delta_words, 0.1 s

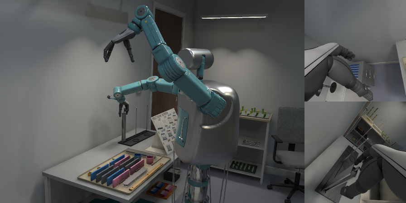R -206 504 2096, -1 100 6, 52 -4 85, 49, tips 15 -1 123, 15 83 125, 6 43 74. L -146 45 1241, 0 100 0, 99 0 15, 96, tips 15 12 123, 21 -106 124, 4 -106 125. Base. Camera 750, 1 18 98, 100 -4 0

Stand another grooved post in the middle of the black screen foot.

R right 2 up 17 away 1 tipaway 0 close 12t500512501i500499500m500500500 L right 1 up 1 away 1 tipaway 0
